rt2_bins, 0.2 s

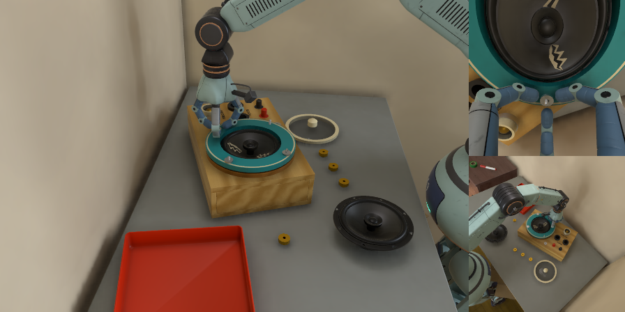R 617 45 116, 0 0 -100, 71 71 0, 27, tips 0 -21 133, 19 11 132, -19 11 133. Base. Camera 318 918 688, 23 -78 -58, -96 -28 1

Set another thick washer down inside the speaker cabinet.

0 128 128 126 128 128 128 205 128 128 128 128 128 128 128 128 128 128 128 128
